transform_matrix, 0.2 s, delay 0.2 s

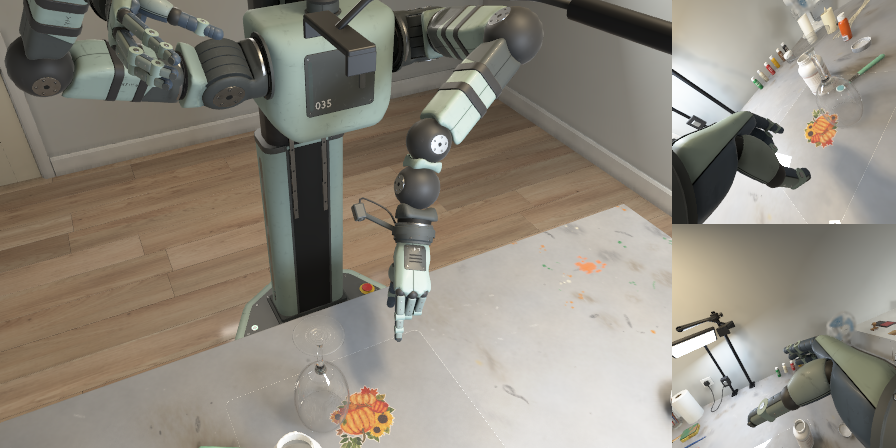R 465 -327 572, 63 69 -36, 76 -65 8, 81, tips 13 -10 103, 18 89 104, 3 90 105, -11 90 102. L 532 -100 124, 4 -20 -98, -93 36 -11, 39, tips 13 -9 105, 13 -85 105, 5 -36 62, -9 -34 55. Camera 1045 -434 804, -70 32 -63, 42 91 -1
right matrix: 0.174 0.756 0.632 0.465 0.320 -0.650 0.689 -0.327 0.931 0.082 -0.355 0.572; gripper: 0.081; thumb: 0.013 -0.010 0.103; index: 0.018 0.089 0.104; middle: 0.003 0.090 0.105; ring: -0.011 0.090 0.102
left matrix: -0.370 -0.928 0.040 0.532 -0.912 0.355 -0.203 -0.100 0.174 -0.112 -0.978 0.124; gripper: 0.039; thumb: 0.013 -0.009 0.105; index: 0.013 -0.085 0.105; middle: 0.005 -0.036 0.062; ring: -0.009 -0.034 0.055

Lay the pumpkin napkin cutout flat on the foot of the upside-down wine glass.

right matrix: 0.173 0.756 0.631 0.466 0.321 -0.649 0.690 -0.327 0.931 0.084 -0.355 0.571
left matrix: -0.512 -0.858 0.053 0.545 -0.859 0.510 -0.049 -0.136 0.015 -0.071 -0.997 0.068; gripper: 0.038; thumb: 0.013 -0.011 0.105
